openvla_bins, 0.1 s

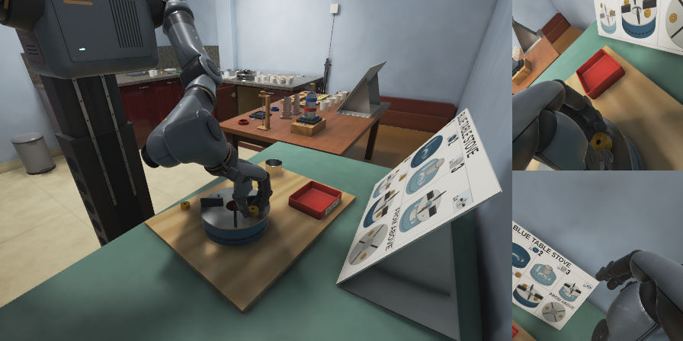R 68 -357 379, 1 88 47, 83 26 -50, 96, tips 17 -13 122, 29 106 123, 6 107 125, -18 107 121. L -9 83 559, 1 88 48, -71 35 -61, 20, tips 17 -30 123, 25 -67 124, 6 -66 124, -14 -43 56. Camera 424, -1 -88 -47

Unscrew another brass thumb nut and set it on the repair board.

128 128 128 128 128 128 255 128 128 128 128 128 128 128 128 128 128 128 128 128 128 128 128 128 128 60 128 128 128 128 128 128 128 128 128 128 128 128
